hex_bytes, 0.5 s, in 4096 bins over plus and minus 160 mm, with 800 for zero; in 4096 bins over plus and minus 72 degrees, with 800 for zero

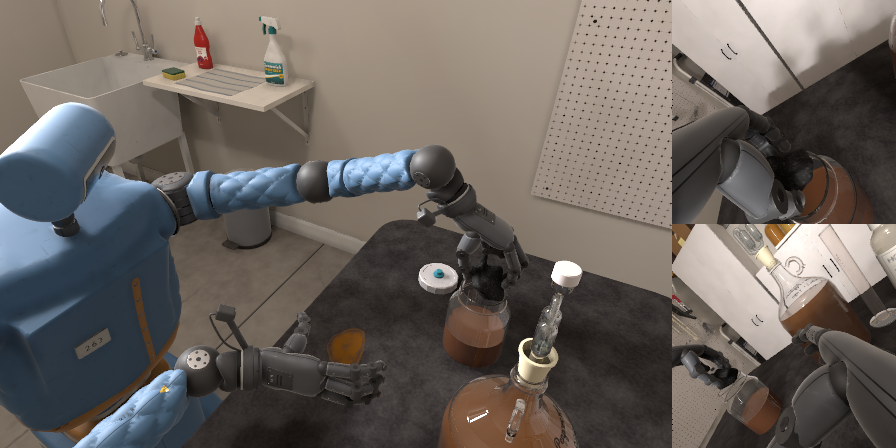R 0 564 485, 68 17 71, 73 0 -69, 96, tips 17 -37 106, 32 130 106, 6 131 107, -20 131 104. L 251 532 599, 4 100 -2, -95 4 30, 48, tips 17 -20 123, 27 -83 124, 6 -85 124, -13 -40 67. Camera 722, -1 57 82, 100 2 0

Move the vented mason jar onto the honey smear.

8007FF80180080080000080080080080080080080080080080080080082D80E7A48008008000007FB9587D881B70D7E78007107FF800800800
